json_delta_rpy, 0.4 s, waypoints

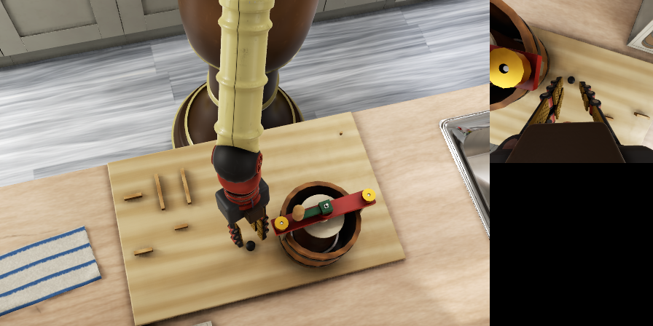R 681 121 1002, 15 14 -98, 69 -72 0, 36. Base. Camera 1034 135 2141, -41 -4 -91, -18 98 4

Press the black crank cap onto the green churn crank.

{"arm": {"position": {"x": 6.4, "y": 5.6, "z": -32.5}, "rotation": {"roll": -0.1, "pitch": -0.1, "yaw": 0.0}}, "base": {"forward": 0.0, "left": 0.1, "turn_left": 0.0}}
